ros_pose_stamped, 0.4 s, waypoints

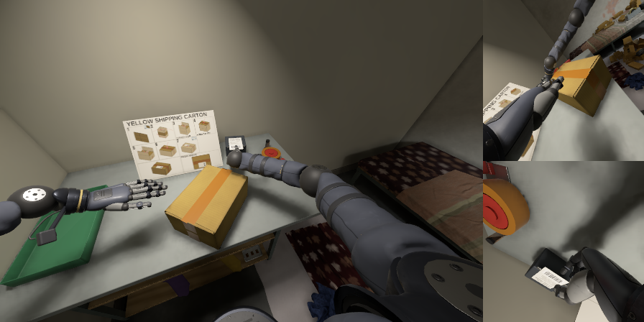R 790 -223 868, 97 -22 0, 0 0 -100, 13, tips 15 27 124, 15 66 125, 6 44 74, -10 40 66, -21 39 60. L 505 194 931, 7 -27 -96, -23 93 -28, 30, tips 56 -104 74, 27 -144 97, 4 -153 102, -17 -145 98, -40 -123 85. Base. Head -19 41. Camera 130 -27 1398, 71 -24 -66, -32 -95 0
right_pose: {position: {x: 0.7903, y: -0.2230, z: 0.8680}, orientation: {x: -0.440, y: 0.553, z: -0.553, w: 0.441}}
right_gripper: {position: 0.0130}
right_thumb: {thumb_x: 0.0152, thumb_y: 0.0269, thumb_z: 0.1241}
right_index: {index_x: 0.0152, index_y: 0.0662, index_z: 0.1254}
right_middle: {middle_x: 0.0060, middle_y: 0.0436, middle_z: 0.0743}
right_ring: {ring_x: -0.0101, ring_y: 0.0402, ring_z: 0.0663}
right_little: {little_x: -0.0213, little_y: 0.0388, little_z: 0.0599}
left_pose: {position: {x: 0.5051, y: 0.1944, z: 0.9306}, orientation: {x: -0.118, y: 0.983, z: -0.139, w: 0.020}}
left_gripper: {position: 0.0300}
left_thumb: {thumb_x: 0.0558, thumb_y: -0.1035, thumb_z: 0.0741}
left_index: {index_x: 0.0273, index_y: -0.1438, index_z: 0.0969}
left_middle: {middle_x: 0.0043, middle_y: -0.1532, middle_z: 0.1020}
left_ring: {ring_x: -0.0175, ring_y: -0.1446, ring_z: 0.0977}
left_little: {little_x: -0.0400, little_y: -0.1226, little_z: 0.0847}
base: {forward: 0.0000, left: 0.0000, turn_left: 0.000}
head: {pan: -0.328, tilt: 0.722}

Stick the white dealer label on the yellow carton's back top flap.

right_pose: {position: {x: 0.8150, y: -0.2281, z: 0.8556}, orientation: {x: -0.439, y: 0.554, z: -0.554, w: 0.439}}
right_gripper: {position: 0.0058}
right_thumb: {thumb_x: 0.0152, thumb_y: 0.0295, thumb_z: 0.1241}
right_index: {index_x: 0.0153, index_y: 0.0638, index_z: 0.1252}
right_middle: {middle_x: 0.0070, middle_y: 0.0436, middle_z: 0.0743}
right_ring: {ring_x: -0.0101, ring_y: 0.0402, ring_z: 0.0652}
right_little: {little_x: -0.0204, little_y: 0.0388, little_z: 0.0597}
left_pose: {position: {x: 0.5049, y: 0.1942, z: 0.9308}, orientation: {x: -0.117, y: 0.983, z: -0.139, w: 0.020}}
left_gripper: {position: 0.0295}
left_index: {index_x: 0.0274, index_y: -0.1434, index_z: 0.0973}
left_middle: {middle_x: 0.0046, middle_y: -0.1526, middle_z: 0.1026}
left_ring: {ring_x: -0.0175, ring_y: -0.1445, ring_z: 0.0978}
left_little: {little_x: -0.0399, little_y: -0.1230, little_z: 0.0848}
base: {forward: 0.0001, left: 0.0000, turn_left: -0.001}
